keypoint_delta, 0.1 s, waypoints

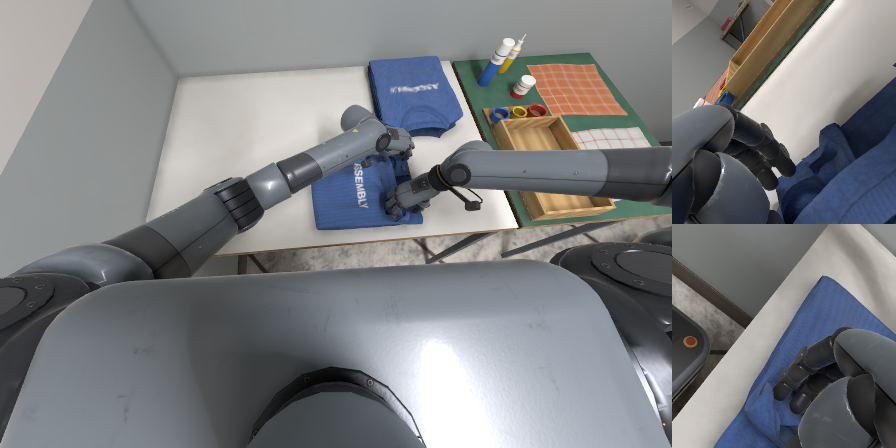R 203 595 271, 10 99 0, -99 10 -9, 42, tips 17 17 123, 26 76 124, 6 76 125, -15 76 121. L 187 595 464, 14 97 21, -98 17 -11, 42, tips 17 -17 124, 26 -76 125, 6 -76 124, -15 -76 121. Base. Head -3 69. Camera 630, 0 93 36, 100 0 0

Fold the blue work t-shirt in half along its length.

R511500502503501500494500500t500500500i500500500m500500499r500500500 L514500501497498498488503498t500500500i500500500m500500500r500500500 B500500500
